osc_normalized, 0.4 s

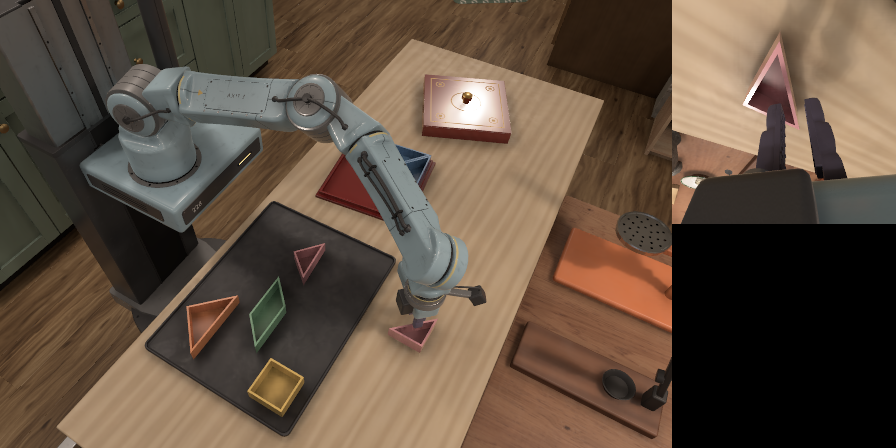R 738 -84 59, 0 0 -100, -68 73 0, 17. Base. Camera 818 -542 881, -30 55 -78, 87 50 1

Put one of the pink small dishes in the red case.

[-0.004, 0.007, -0.149, 0.000, 0.000, -0.015, 0.53, 0.000, 0.000, 0.000]
